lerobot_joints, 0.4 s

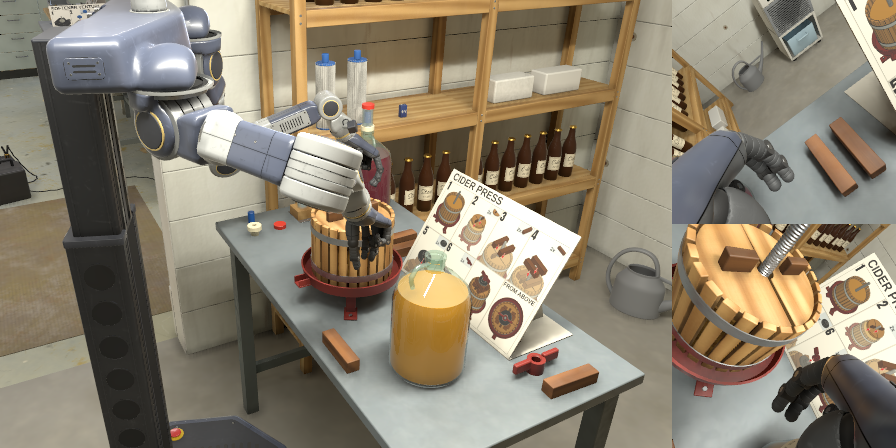R joints 43 87 -118 111 54 -38 31, 413 -86 962, 0 -12 -99, 60 79 -9, 34, tips 15 22 125, 24 71 125, 6 71 125, -10 40 66, -21 39 59. L joints 68 30 -56 93 28 -78 10, 495 358 943, -8 -14 -99, -96 -25 11, 48, tips 15 -15 124, 24 -78 125, 6 -78 125, -10 -40 66, -21 -39 60. Torso joints 688. Base. Camera 206 -1167 1604, 12 88 -46, 99 -14 0
{"right_j1.pos": 43.4, "right_j2.pos": 86.6, "right_j3.pos": -118.0, "right_j4.pos": 111.2, "right_j5.pos": 54.1, "right_j6.pos": -38.0, "right_j7.pos": 31.2, "right_grip.pos": 36, "right_thumb_x.pos": 15.2, "right_thumb_y.pos": 22.2, "right_thumb_z.pos": 124.5, "right_index_x.pos": 23.7, "right_index_y.pos": 71.4, "right_index_z.pos": 125.2, "right_middle_x.pos": 6.2, "right_middle_y.pos": 71.3, "right_middle_z.pos": 125.1, "right_ring_x.pos": -9.9, "right_ring_y.pos": 40.4, "right_ring_z.pos": 65.5, "right_little_x.pos": -21.0, "right_little_y.pos": 39.5, "right_little_z.pos": 59.0, "left_j1.pos": 67.8, "left_j2.pos": 30.4, "left_j3.pos": -55.8, "left_j4.pos": 92.8, "left_j5.pos": 27.6, "left_j6.pos": -77.8, "left_j7.pos": 10.3, "left_grip.pos": 50, "left_thumb_x.pos": 14.6, "left_thumb_y.pos": -15.3, "left_thumb_z.pos": 124.4, "left_index_x.pos": 24.0, "left_index_y.pos": -78.2, "left_index_z.pos": 125.2, "left_middle_x.pos": 6.3, "left_middle_y.pos": -78.4, "left_middle_z.pos": 125.2, "left_ring_x.pos": -9.8, "left_ring_y.pos": -40.0, "left_ring_z.pos": 66.0, "left_little_x.pos": -20.9, "left_little_y.pos": -39.1, "left_little_z.pos": 59.5, "t1.pos": 688.2, "forward.pos": 0.0, "left.pos": 0.0, "turn_left.pos": 0.0}

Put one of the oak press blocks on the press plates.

{"right_j1.pos": 49.9, "right_j2.pos": 62.8, "right_j3.pos": -126.9, "right_j4.pos": 112.1, "right_j5.pos": 18.7, "right_j6.pos": -60.5, "right_j7.pos": 59.6, "right_grip.pos": 36, "right_thumb_x.pos": 15.4, "right_thumb_y.pos": 22.2, "right_thumb_z.pos": 124.5, "right_index_x.pos": 24.5, "right_index_y.pos": 71.9, "right_index_z.pos": 125.9, "right_middle_x.pos": 5.5, "right_middle_y.pos": 71.3, "right_middle_z.pos": 125.0, "right_ring_x.pos": -9.9, "right_ring_y.pos": 40.9, "right_ring_z.pos": 65.0, "right_little_x.pos": -21.5, "right_little_y.pos": 39.5, "right_little_z.pos": 58.3, "left_j1.pos": 57.6, "left_j2.pos": 27.4, "left_j3.pos": -52.7, "left_j4.pos": 88.2, "left_j5.pos": 9.6, "left_j6.pos": -77.6, "left_j7.pos": 42.7, "left_grip.pos": 50, "left_thumb_x.pos": 14.7, "left_thumb_y.pos": -15.1, "left_thumb_z.pos": 124.3, "left_index_x.pos": 23.9, "left_index_y.pos": -78.2, "left_index_z.pos": 125.2, "left_middle_x.pos": 6.3, "left_middle_y.pos": -78.5, "left_middle_z.pos": 125.1, "left_ring_x.pos": -9.9, "left_ring_y.pos": -40.0, "left_ring_z.pos": 66.0, "left_little_x.pos": -20.7, "left_little_y.pos": -39.1, "left_little_z.pos": 59.7, "t1.pos": 688.2, "forward.pos": 0.1, "left.pos": 0.0, "turn_left.pos": 0.0}
